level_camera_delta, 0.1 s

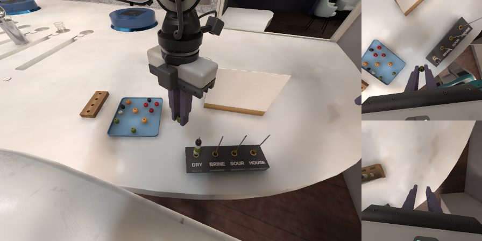R 552 266 287, 0 100 0, 83 0 -55, 30. L -2 273 234, 0 100 0, 77 1 -64, 18. Base. Head 20 51. Camera 444, 0 77 63, 100 0 0

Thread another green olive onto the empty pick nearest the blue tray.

R500500500500500500500 L551490483499502499494 B500500500
